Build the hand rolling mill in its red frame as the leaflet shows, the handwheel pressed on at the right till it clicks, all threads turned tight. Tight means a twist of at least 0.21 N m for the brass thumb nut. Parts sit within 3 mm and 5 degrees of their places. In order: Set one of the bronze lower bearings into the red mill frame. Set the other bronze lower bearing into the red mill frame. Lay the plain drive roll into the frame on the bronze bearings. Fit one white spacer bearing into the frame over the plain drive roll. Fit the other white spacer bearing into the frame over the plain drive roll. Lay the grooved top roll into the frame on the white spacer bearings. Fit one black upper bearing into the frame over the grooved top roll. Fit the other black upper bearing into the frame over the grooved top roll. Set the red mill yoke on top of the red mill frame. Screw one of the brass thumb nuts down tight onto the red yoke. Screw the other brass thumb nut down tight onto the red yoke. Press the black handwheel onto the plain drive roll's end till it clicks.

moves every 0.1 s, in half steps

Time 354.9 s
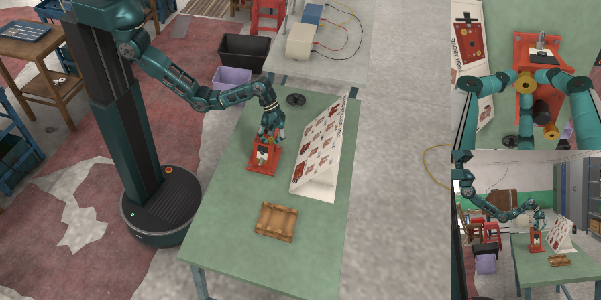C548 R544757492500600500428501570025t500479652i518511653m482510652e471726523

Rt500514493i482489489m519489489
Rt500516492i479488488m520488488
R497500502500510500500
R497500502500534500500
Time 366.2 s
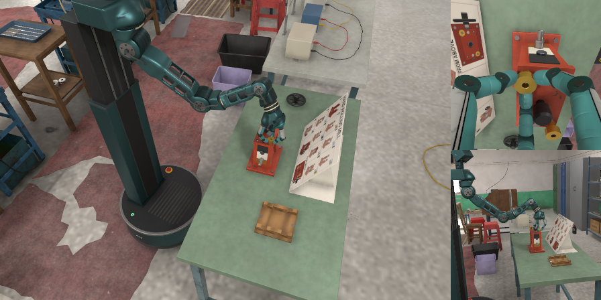C548 R544757493500600500432500574022t500479651i517510651m485509651e472726522

R496498500500564500500m529483478
R496498500500592500500t500522488i472484480m527485480
R496498500500610500500t500516492i478488487m520488487
R494498501498618501500
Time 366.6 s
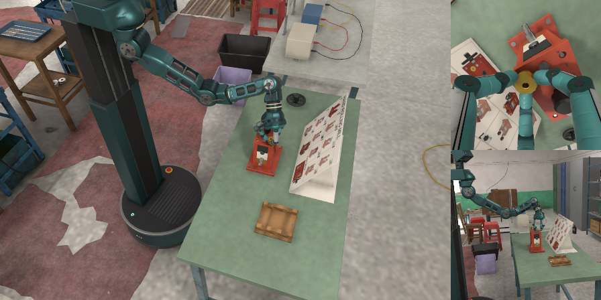C548 R544757492500600501484499599022t500479651i517510651m485509651e478719524

R492498503498606501500
R491498501498578501500i479488487
R491496501498548501500t500518490i476486484m524487484
R489496502500522500500t500521489i473485481m527485481
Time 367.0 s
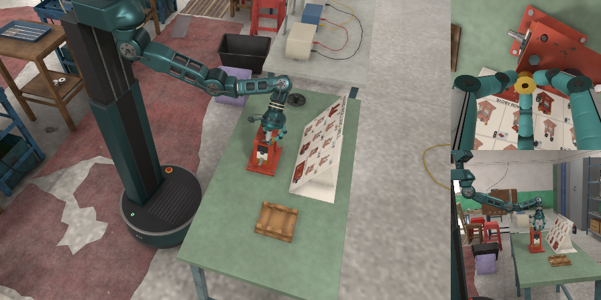C548 R544757492499600500544500590022t500479650i517510651m484509651e485705524

Rt500523487i471483478m529483478
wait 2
Rt500513494i483490490m518490490
Rt500501499i498499499m502499499
Rt500499500i501500500m499500500
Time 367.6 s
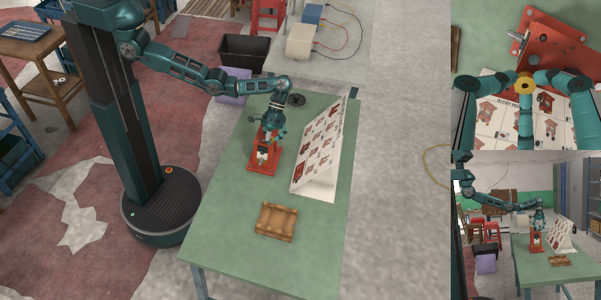C548 R544757492499600500544500590024t500478651i517510651m483510651e485705523

Rt500499500i501501500m499501500
R492498503499492498500t500499500
R494498501499468498500
R495498503500440500500
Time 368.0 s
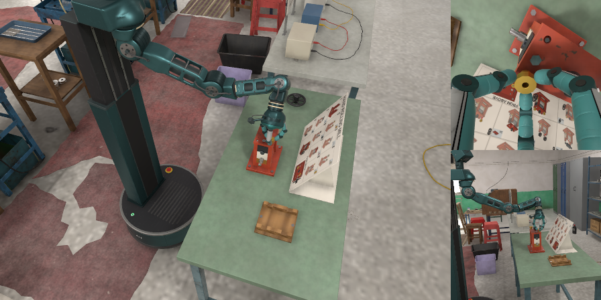C548 R544757492500600500530500595027t500477651i519511651m482510652e484708524

R495500503500414500500m501499499
R494500501500408500500t500498502i503502502m499501501
R494502499499426498500t500510496i487492494m514492493
R496502500499454498500t500524488i470483480m530483479
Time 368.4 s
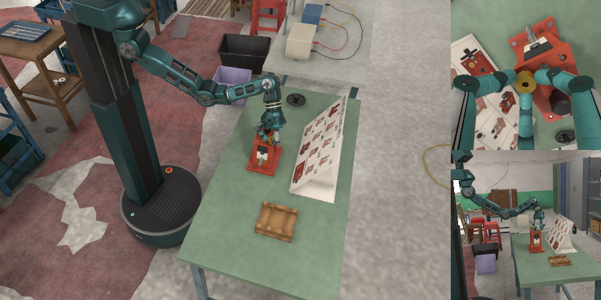C548 R544757492500600500473500596023t500479651i517510651m484509651e477720525

R496504500500480500500t500535477i459476462m541476461
R496502500500506500500t500532479i461477464m540477463
R496500500500532500500
R496500500500560500500i461478465
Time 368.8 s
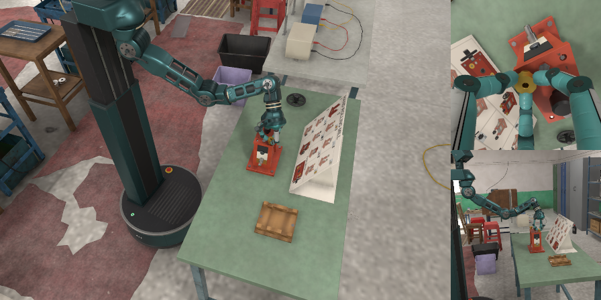C548 R544757492500600500484500599021t500480650i516509650m485509650e477720525

R494500501500588500500
R492500503500594500500m539478464
R492500503498574501500
R492498503498546501500
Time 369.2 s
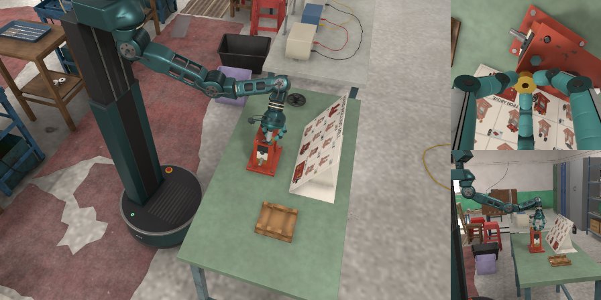C548 R544757492500600500539500592021t500480650i516509650m485509650e484708524

R490498504500522500500
R489498502500510500500
Rm536479467
hold
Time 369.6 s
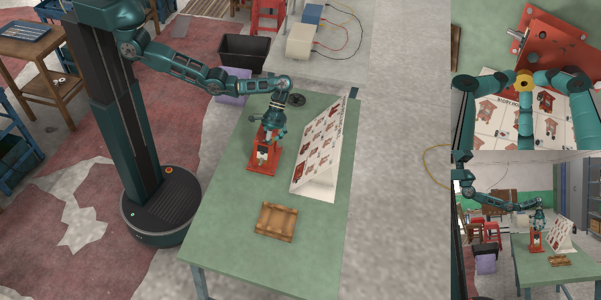C548 R545757493500600500544500590020t500478650i516509650m487507649e486705524

Rt500520490i476486484m522487485
Rt500502499i497498499m503498499
R486498500500490500500t500499500i501500500m499500500
R487498498500468500500
R490498499502442499500
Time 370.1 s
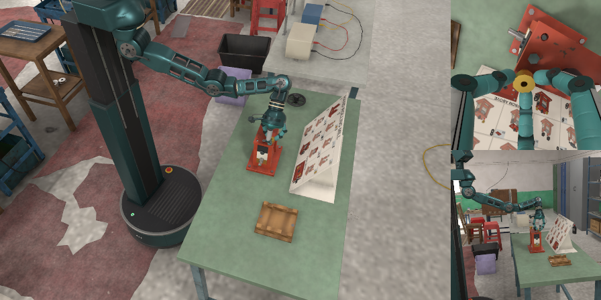C548 R544757493500600500535500594026t500476651i518510651m484509651e484708524

R493498500502412499500
R493500500500406500500t500508498i488493495m513493494
R494502499497426499500t500522490i471484481m529483480
R494502499499454498500t500533479i460477464m541477462
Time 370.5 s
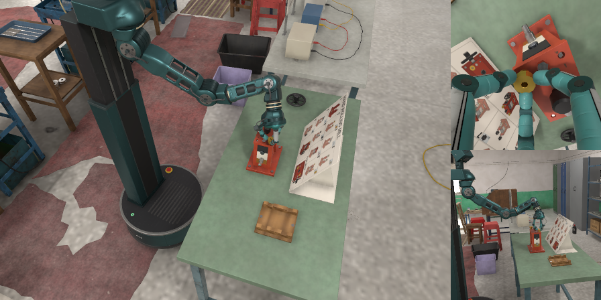C548 R544757493500600500478500598022t500478650i516509650m485509651e477720525

R496502498499478498500
R496502498500502500500i462478466m539478464
R497500499500528500500
R497500499500556500500t500530481
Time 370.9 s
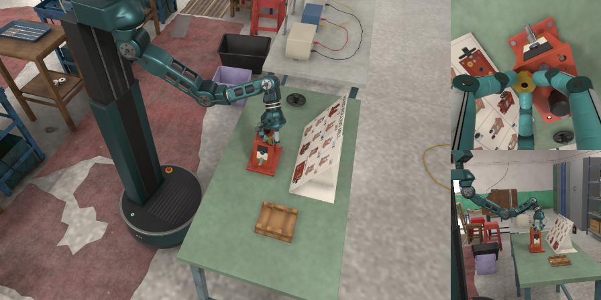C548 R544757493500600501475499597021t500479650i516509650m485509650e477720525

R496500500500586500500
R492500498498594501500
R487500494498576501500t500534479m534480468
R480500494499548503500m530482472
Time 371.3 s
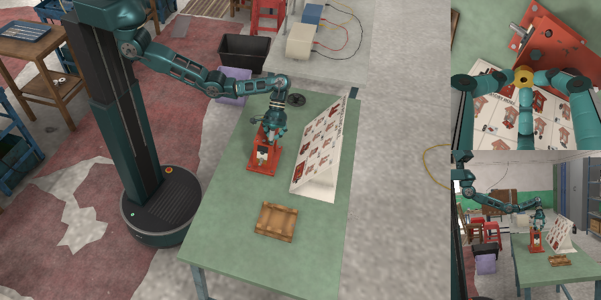C548 R546757493501600500535500594018t500476650i516509650m492504647e485707524

R475500497501524502500i462477465m527484475
Ri461476463m526484476
Ri461476463m527484475
Ri462476464m528483474
